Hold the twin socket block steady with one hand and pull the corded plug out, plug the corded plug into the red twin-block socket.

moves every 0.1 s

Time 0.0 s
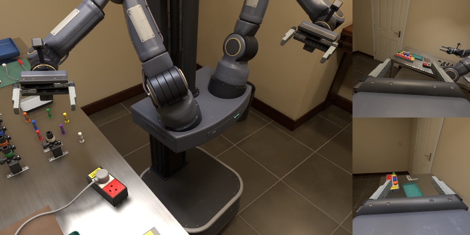C539 R428603385533508406407483467110e461560484 L593593440438507422422485561110e590549540

hold
R501501500 L495502498500501499500
R501503500501499501500 L486506495501502498496
R502507501503498501500 L473511489503503496500
R503510501504498501496 L462515485504504494495
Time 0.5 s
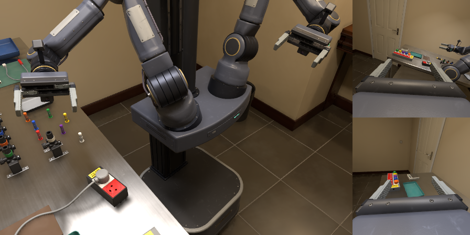C539 R428604385534510406408482465110e461560483 L587596438436510424423486563106e590549540

R504514501504497502500 L455518482504504492500
R505517501505496502500 L453520482504505492497
R505518501506496502500 L453519482504505492500
R506520501507496503496 L453519481504505492496
R507522502508495503500 L451520481505505492500
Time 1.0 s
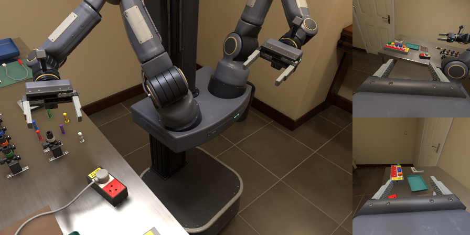C539 R430613386539520410411483457102e459560480 L563606428432525431428492569096e593549534

R506522502508495503500 L453520481505505492497
R506521502508495503500 L453520481504505492500
R506521502507495503496 L452520481504505492497
R507521502507495503500 L452519482505505492500
R506522502507495503500 L453518482505504492497
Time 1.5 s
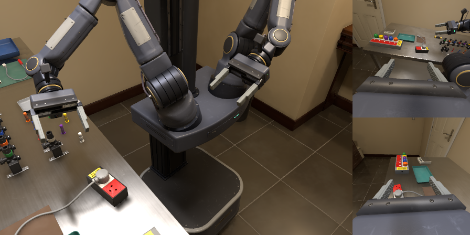C539 R434625387546534418416485448098e456559475 L537616418430541441434496575090e596549516

R506521502508495503500 L454519481504504492500
R506520503508496502496 L453519481504505493497
R506521503508496502500 L452519481504505493500
R506521503507495503500 L453519481504505492497
R506521503507495503500 L453519481504505492500
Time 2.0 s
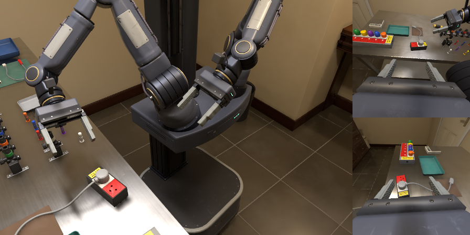C539 R436636388550546427422489439094e453559470 L512627409432555450440499580081e586551493

R506521503507495503496 L453518482504505492497
R507521504507495503500 L454518482504505492500
R506520504507495503500 L454518482504505492497
R506520503508495503500 L454519482504505492500
R506520503508495503496 L455518482504504493496
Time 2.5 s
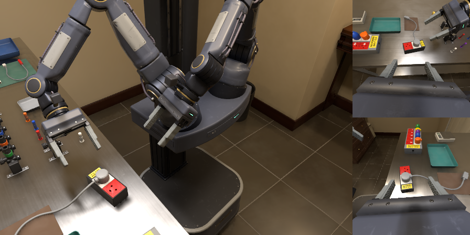C539 R440648389554559440429494430086e450560465 L485638398438569463449500586071e558556479

R506520503507495503500 L455518482504504493500
R506519503506496503500 L454519482504505492500
R505516503506497502500 L455518483504505492500
R504513503505497502500 L456517483504505493496
R503510502504497502500 L462515485503504494500
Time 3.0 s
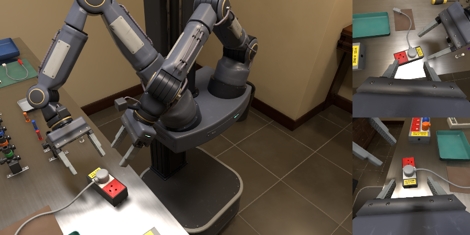C539 R442658390555567450434499425086e447561460 L461648389445580474457500590067e531573470

R503507501503498501497 L472511488502503496500
R502504501 L484505493501502498500
R502501501500500500497 L494502498
R501499501
hold
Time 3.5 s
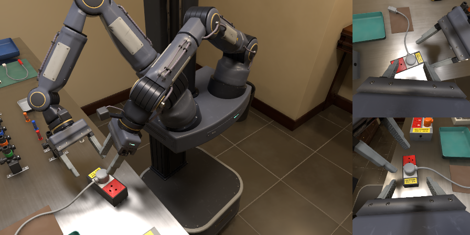C539 R442659390555568452435500424083e446562459 L455651386447582477459500591067e524582466

hold
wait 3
L501498501
R502498501 L502498501
hold
hold
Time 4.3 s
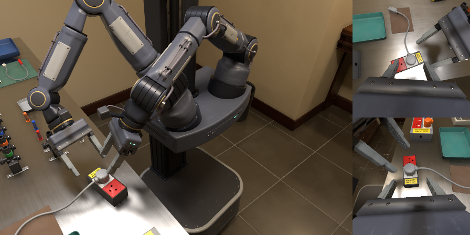C539 R443659391555568452435500424083e446562459 L455650386447582477459500591067e524582466

hold
R503503499500500500497 L500503500500500500496
R507508497 L498508499500500500489
R511514494 L496514498
R514517492 L494518497500499500486
R515519491500499501488 L493519496
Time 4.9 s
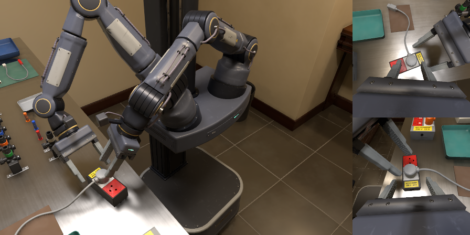C539 R446664388556568452435500424080e442565459 L453656385448582477459500591053e522586464

R515518490500499501486 L492518496
R513515491 L493514497
R508510495 L495509498
R505504498 L497504500
L500501500500500500497
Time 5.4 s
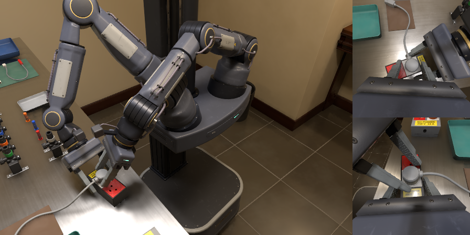C539 R451671384556568452435500424066e437569457 L450662383448582476458500591053e520592462

R501499500
R500499500500500500460
R500499500500500500460
R500499501500500500460 L501500501500500500460
R501500501 L501500501500500500460
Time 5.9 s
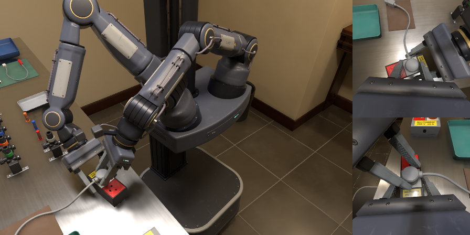C539 R451671384556568452435500424062e437569457 L450662383448582476458500591036e520592462

R501500501500500500460 L501499501500500500464
R502500501500500500460
R502500501500500500490
R502500501500500500490
R502500501500500500490
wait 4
R502501501 L500499500
R502503501
R502504501501500500500 L500496500
R502505501 L500494500
L501492500
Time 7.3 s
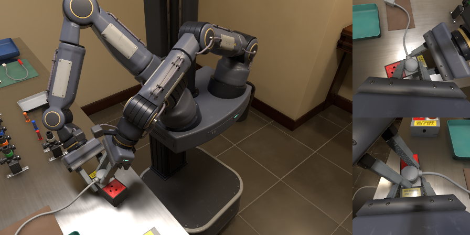C539 R451671384555568452435500424051e437569457 L450662384448582477459500591035e520592462

L501490500
L501488500499500501500
L501486500
L501484500
L501483500
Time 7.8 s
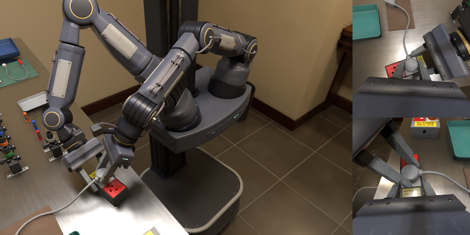C539 R451671384556567452435500424051e437569457 L450661384449583477459500591035e520592462

L501483500
L502492501
L502498501
hold
hold
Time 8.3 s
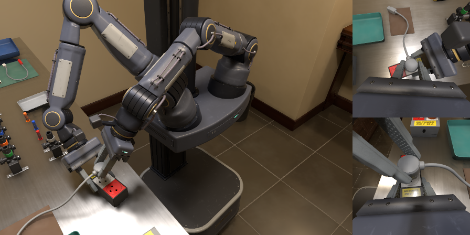C539 R451671384555568452435500424051e437569457 L450655383448582476459500591035e521590463

hold
hold
L501501501
hold
hold
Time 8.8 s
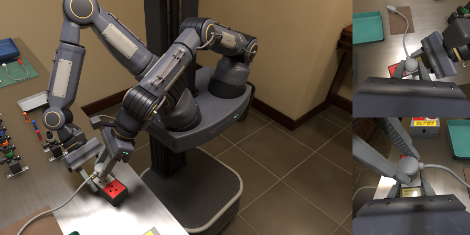C539 R451671384555568452435500424051e437569457 L450656384448582476459500591035e521590463

hold
L506499496
L511499492
L517500487
L519500485
L518502487
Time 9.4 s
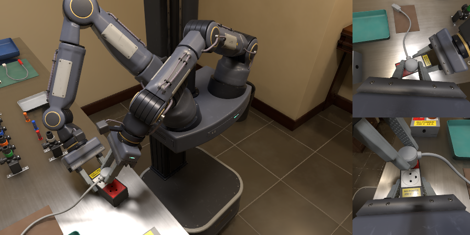C539 R451671384555568452435500424051e437569457 L455656379448582476459500591035e524591459

L512503491
L506504496
L502504499
L501504501
L501504500
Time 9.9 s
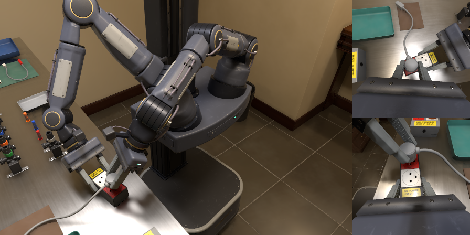C539 R451671384555568452435500424051e437569457 L459658376448582476459500591035e526592458

L501505500
L501506501
hold
L501504501501500499500
hold
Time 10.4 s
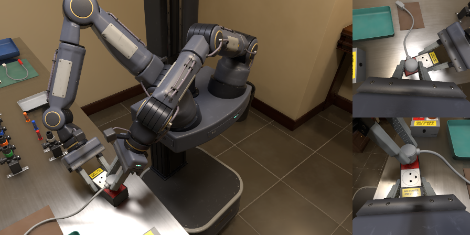C539 R451671384555568452435500424051e437569457 L459659376447582476459500591035e526592457

hold
hold
L501506502
L501512502
L501516502
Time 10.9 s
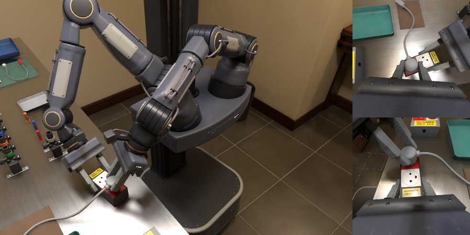C539 R451671384555568452435500424051e437569456 L459660376447582476459500591035e525593457

L502519502502500499500
L502522502503500498500
L502524502
hold
hold
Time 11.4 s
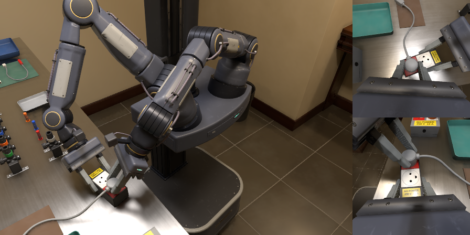C539 R451671384555568452435500424051e437569456 L459663376447581476459500591035e526594456

L502513502
L502506502501500498500
L501501501
L501498501500500499500
L501497501
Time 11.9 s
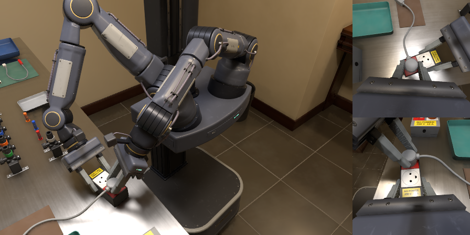C539 R451671384555568452435500424051e437569457 L459663376447582476459500591035e525594456

hold
hold
R501502501500500500518 L501499501500500500518
R501500500 L501500500
R501499500 L501501500
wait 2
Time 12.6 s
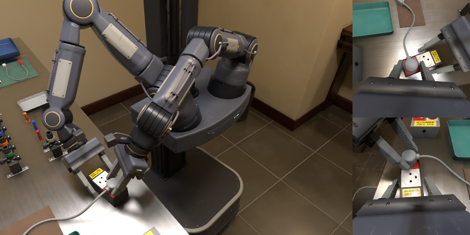C539 R451671384556568452435500424069e437569457 L459663376447582477458499591052e526594457

R500498501 L502499501
R497493505 L505493503
R492485509500500500503 L508485504500500500503
R486473513e521482502 L512473506
R483463515500500500505e528477500 L515465508500500500505
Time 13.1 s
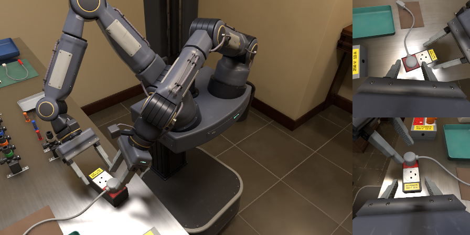C539 R447663388555568452435500424077e443564458 L463655377447582476458500591061e528588458

R484456515 L515459508
R487456513 L512460506e505481511
R491463509 L509468504
R494474506 L506478503
R497487503 L504489502
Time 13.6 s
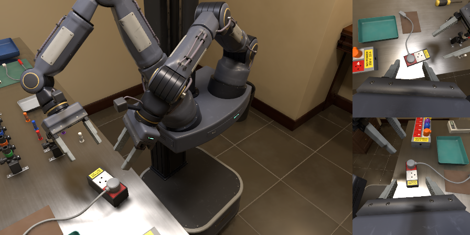C539 R441645393555569452435500424077e457554456 L467638380447582476458500591061e531579464

R500495502500500500503 L502496501500500500503
R501499501 L501500501
hold
hold
L500500501500500500503
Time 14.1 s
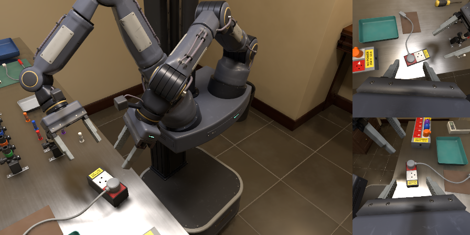C539 R441644393555568453435500424080e458554456 L468638380448582477458499591064e531578464

hold
hold
hold
hold
hold
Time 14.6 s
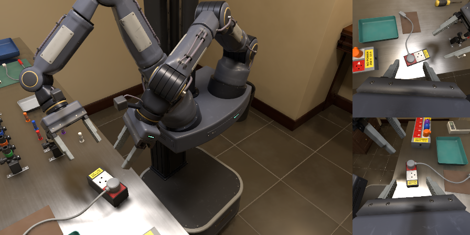C539 R441645393555568453435500424080e458554456 L467638380448582477458499591064e531578464

L501499501
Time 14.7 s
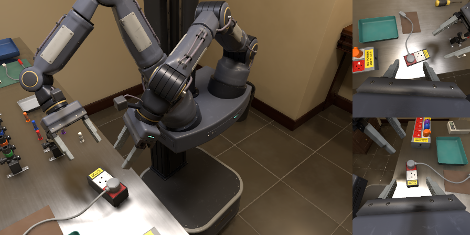C539 R441645393555568453435500424080e458554456 L467638380448582477458499591064e531578464

hold
hold
hold
hold
hold
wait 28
done
